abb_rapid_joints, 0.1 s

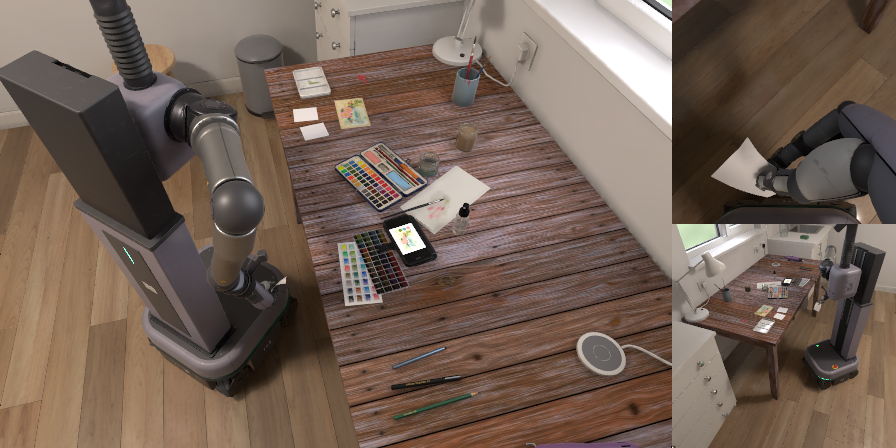R joints 68 129 2 123 -75 44 73, -12 -321 606, 73 21 -64, -33 -71 -62, 0, tips 12 32 106, 15 43 106, 5 37 58, -9 35 51. Torso joints 639. Camera -445 -796 1635, 53 34 -78, 52 -85 -2
MoveAbsJ [67.8,128.9,2.4,122.8,-74.5,44.3,73.2], vmax, fine, tool0;
g_MoveTo 0.0;
Set_thumb [12.2,32.2,105.6];
Set_index [14.6,43.2,105.6];
Set_middle [5.5,36.9,57.5];
Set_ring [-8.6,34.9,50.8];
Set_torso [638.7];

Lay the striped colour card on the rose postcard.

MoveAbsJ [66.8,128.9,3.1,123.5,-74.7,44.4,73.3], vmax, fine, tool0;
Set_thumb [13.6,41.5,103.2];
Set_index [15.4,36.4,103.6];
Set_middle [5.5,36.9,57.7];
Set_ring [-8.6,34.9,50.7];
Set_torso [665.8];
